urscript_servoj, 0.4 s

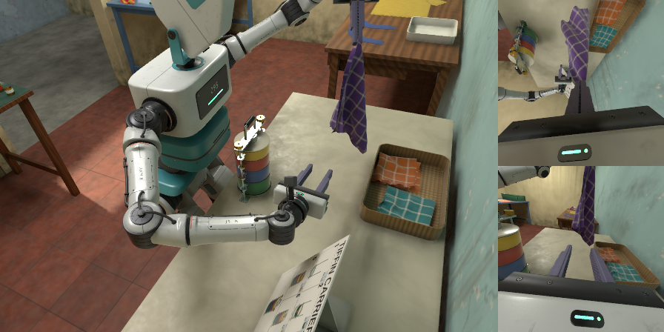R joints 73 58 -79 85 -18 58 -88, 525 -126 191, 9 98 -18, 100 -9 0, 46. L joints 117 37 -68 59 121 -97 148, 540 157 454, 22 -67 -71, 95 31 1, 2. Torso joints 286. Base. Camera 661 -837 855, -33 67 -66, 92 39 -6
servoj([1.2726, 1.0127, -1.3724, 1.4821, -0.3183, 1.0152, -1.5397]) # right
rq_move(164) # right
servoj([2.0336, 0.6415, -1.1900, 1.0335, 2.1067, -1.6876, 2.5884]) # left
rq_move(252) # left
set_torso([0.286])
set_base([0.000, 0.000, 0.0000])

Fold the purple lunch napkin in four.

servoj([1.2737, 1.0120, -1.3719, 1.4818, -0.3188, 1.0141, -1.5389]) # right
servoj([2.0316, 0.6465, -1.1880, 1.0395, 2.1086, -1.6831, 2.5945]) # left
rq_move(255) # left
set_base([0.000, 0.000, -0.0003])
